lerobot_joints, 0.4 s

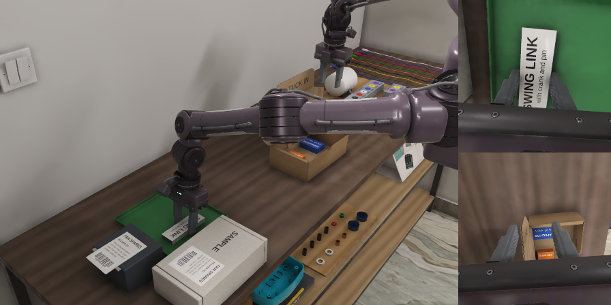R joints 120 38 -125 87 -75 24 -130, 546 -256 206, 0 0 -100, -100 8 0, 46. L joints 88 37 -120 51 -66 10 15, 593 416 18, 1 14 -99, 100 -5 0, 41. Torso joints 748. Base. Camera -81 1070 823, 53 -66 -53, -78 -62 -1
{"right_j1.pos": 120.2, "right_j2.pos": 37.8, "right_j3.pos": -125.5, "right_j4.pos": 87.0, "right_j5.pos": -75.2, "right_j6.pos": 24.1, "right_j7.pos": -130.1, "right_grip.pos": 42, "left_j1.pos": 88.5, "left_j2.pos": 36.9, "left_j3.pos": -120.2, "left_j4.pos": 51.1, "left_j5.pos": -66.1, "left_j6.pos": 10.1, "left_j7.pos": 15.3, "left_grip.pos": 37, "t1.pos": 747.7, "forward.pos": 0.0, "left.pos": 0.0, "turn_left.pos": 0.0}

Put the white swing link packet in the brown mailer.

{"right_j1.pos": 120.2, "right_j2.pos": 37.8, "right_j3.pos": -125.5, "right_j4.pos": 87.0, "right_j5.pos": -75.2, "right_j6.pos": 24.1, "right_j7.pos": -130.1, "right_grip.pos": 42, "left_j1.pos": 89.3, "left_j2.pos": 37.6, "left_j3.pos": -119.9, "left_j4.pos": 52.3, "left_j5.pos": -66.6, "left_j6.pos": 9.6, "left_j7.pos": 15.5, "left_grip.pos": 33, "t1.pos": 747.7, "forward.pos": 0.0, "left.pos": 0.0, "turn_left.pos": 0.0}
